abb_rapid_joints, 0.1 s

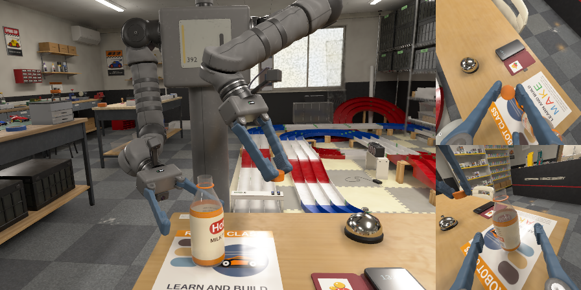R joints 8 -5 -3 88 -145 50 -70, 639 -38 783, 74 58 -32, 62 -79 0, 119. L joints 93 13 -117 83 -145 96 93, 650 129 876, 42 40 -82, 69 -73 0, 32. Camera 1216 2 1049, -98 2 -21, 3 100 -3
T_ROB_R: MoveAbsJ [7.7,-5.3,-3.1,88.2,-144.8,49.7,-70.4], vmax, fine, tool0;
T_ROB_R: g_MoveTo 118.7;
T_ROB_L: MoveAbsJ [93.3,13.1,-117.4,83.3,-145.3,96.1,92.9], vmax, fine, tool0;
T_ROB_L: g_MoveTo 32.0;

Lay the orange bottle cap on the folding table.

T_ROB_R: MoveAbsJ [3.5,-0.3,-2.7,103.3,-156.3,63.3,-60.5], vmax, fine, tool0;
T_ROB_R: g_MoveTo 123.7;
T_ROB_L: MoveAbsJ [88.7,20.6,-119.7,88.5,-151.1,87.3,94.4], vmax, fine, tool0;
T_ROB_L: g_MoveTo 27.4;
